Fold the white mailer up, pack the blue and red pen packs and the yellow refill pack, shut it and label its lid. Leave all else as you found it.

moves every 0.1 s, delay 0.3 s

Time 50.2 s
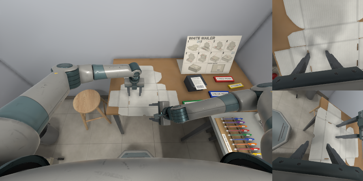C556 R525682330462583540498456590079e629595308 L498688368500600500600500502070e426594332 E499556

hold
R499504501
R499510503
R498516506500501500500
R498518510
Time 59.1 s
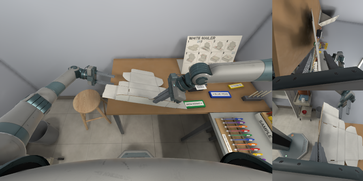C556 R526640328445584501504502600003e642559308 L463654375598516487520407532054e390613303 E499556

R501500499 L501499499
hold
hold
L501499499
hold
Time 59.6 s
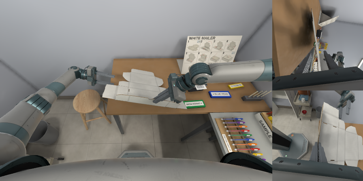C556 R526640328445584501504502600003e643559308 L463654375598516488520407533054e390613303 E499556

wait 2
B496500500
B487500500
B475500500
B463500501
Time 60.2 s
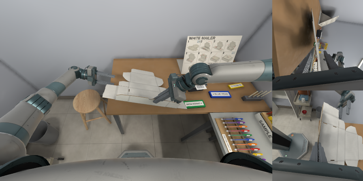C556 R527640328445584501504502600003e643559307 L463654375598516488520408533054e390613303 E499556

B453500501
B445500501
B439501500
B435501501
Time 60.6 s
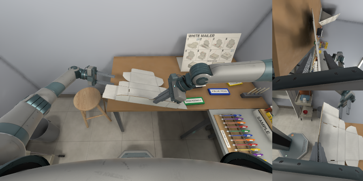C556 R527640326445584500504502600003e643559306 L463654374598516487520408533054e389613301 E499556

B434500501
B434500501
R500500499 B437500500
B442500501
